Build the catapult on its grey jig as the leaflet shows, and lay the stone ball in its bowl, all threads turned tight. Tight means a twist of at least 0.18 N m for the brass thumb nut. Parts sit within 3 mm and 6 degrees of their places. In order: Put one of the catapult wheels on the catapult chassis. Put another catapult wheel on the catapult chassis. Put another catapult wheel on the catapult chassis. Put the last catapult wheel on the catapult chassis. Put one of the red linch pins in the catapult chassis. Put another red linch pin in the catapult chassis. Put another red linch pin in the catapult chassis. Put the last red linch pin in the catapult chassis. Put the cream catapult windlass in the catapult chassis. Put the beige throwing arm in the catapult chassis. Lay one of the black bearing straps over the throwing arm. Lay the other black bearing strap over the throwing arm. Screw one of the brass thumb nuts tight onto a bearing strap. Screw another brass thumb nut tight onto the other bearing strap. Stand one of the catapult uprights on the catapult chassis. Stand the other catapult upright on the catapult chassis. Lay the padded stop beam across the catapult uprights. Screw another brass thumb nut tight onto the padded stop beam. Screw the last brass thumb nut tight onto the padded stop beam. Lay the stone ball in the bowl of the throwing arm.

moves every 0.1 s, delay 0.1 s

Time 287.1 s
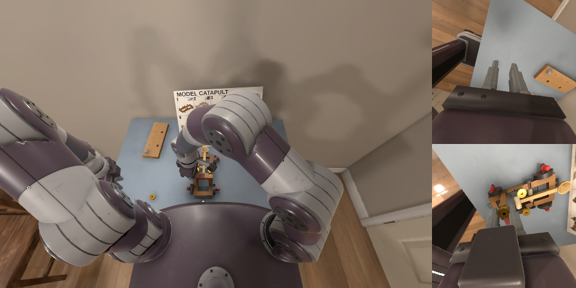C558 R475668321500600500528500596025e507555295 L405662308501600500477500597026e431545284 E500557

R501500500501558500500
R501500499501558500500
R501500499501557500500
R501500500500557500500
R501500500500558501500
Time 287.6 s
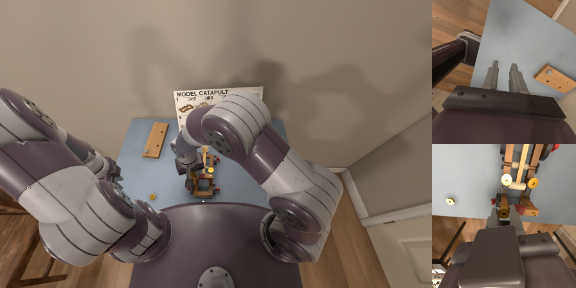C558 R475668320501600501598499520025e507555295 L405662308501600500477500597026e431545284 E500557

R501500499501558501500
R500500499501558500500
R500500500500557500500
R500500500500558501500
R501500500501558501500
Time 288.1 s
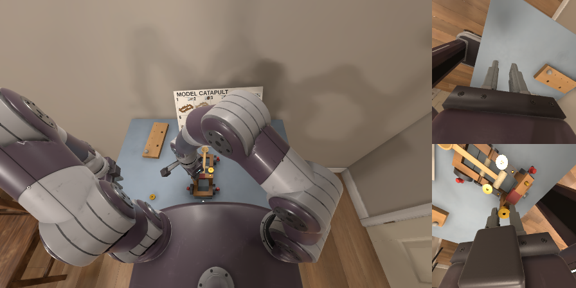C558 R475668321501600500563499422025e507555295 L405662308501600500477500597026e431545284 E500557

R501500500501557500500
R501500500501553500500
R501500499501546500500
R501500499501528500500
hold
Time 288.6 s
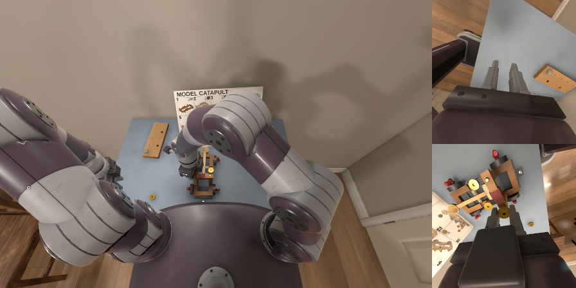C558 R475668320500600500468500405025e508555295 L405662308501600500477500597026e431545284 E500557

R501500500500501500500
hold
R501500500500500500510
R501500500500500500508
hold
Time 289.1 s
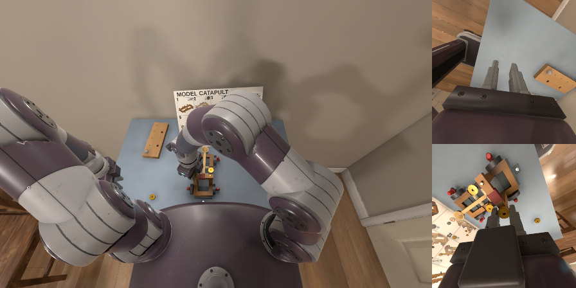C558 R475668320500600500460500408034e507555295 L405662308501600500477500597026e431545284 E500557

hold
R500499499500497500500
R500499499500480500500
R501500499500462501500
R501500499500450501500
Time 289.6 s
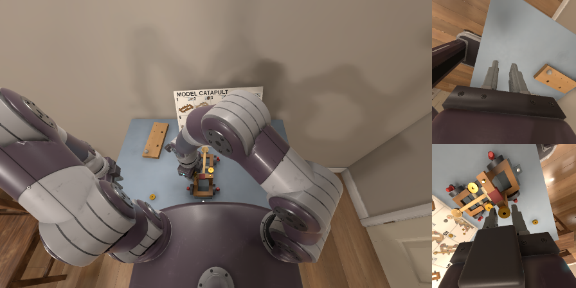C558 R475668320500600500472500404033e507555295 L405662308501600500477500597026e431545284 E500557

R501499500500445500500
R501499500500443500500
R501499499499442500500
R501499499499441500500
R501499500500442501500
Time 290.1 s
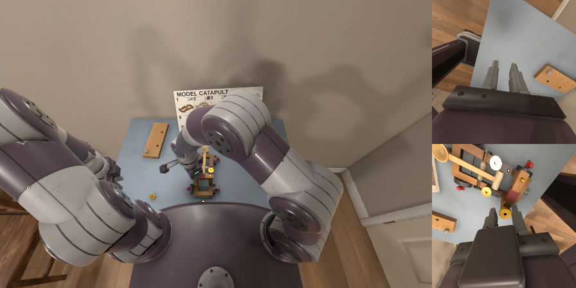C558 R475668320500600500567500426033e507555295 L405662308501600500477500597026e431545284 E500557

R501500499500443501500
R501500499499442500500
R501499499499442500500
R501499500500443500500
R501499500500443500500
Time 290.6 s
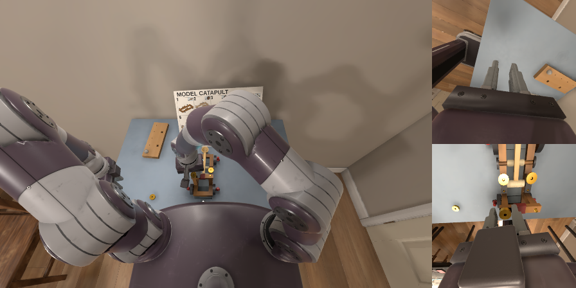C558 R475668320500600500597500525033e507555295 L405662308501600500477500597026e431545284 E500557

R501499499500442500500
R501500499500442501500
R501500499499442500500
R501499500500443500500
R501499500500442500500
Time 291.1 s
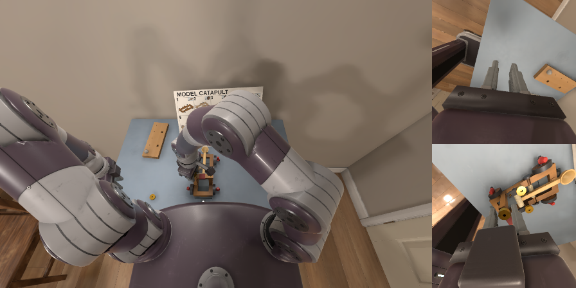C558 R475669320500600500523500597033e507555295 L405662308501600500477500597026e431545284 E500557

R501499499500442500500
R501499499500442500500
R501500500499443501500
R501500500499443501500
R501499500500442500500
